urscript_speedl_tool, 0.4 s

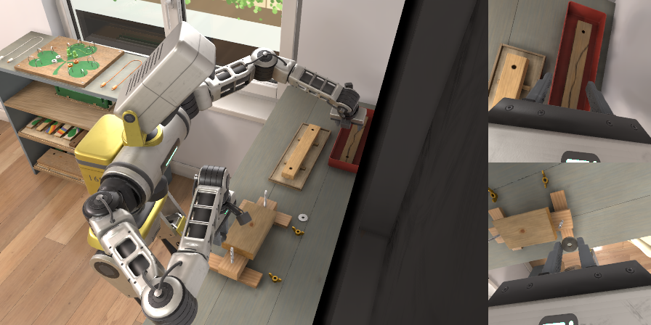R -61 925 691, 3 100 1, -42 3 -91, 29. L 371 1001 1230, 24 85 46, 92 -5 -39, 65. Base. Camera 1115, 0 69 72, 100 0 0

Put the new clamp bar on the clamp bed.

speedl(in_tool([0.000, 0.000, 0.000, 0.00, 0.00, 0.00]), a=5) # right
rq_move(255) # right
speedl(in_tool([-0.077, -0.198, -0.129, 0.03, -0.16, 0.10]), a=5) # left
rq_move(87) # left
set_base([0.000, 0.000, 0.000])
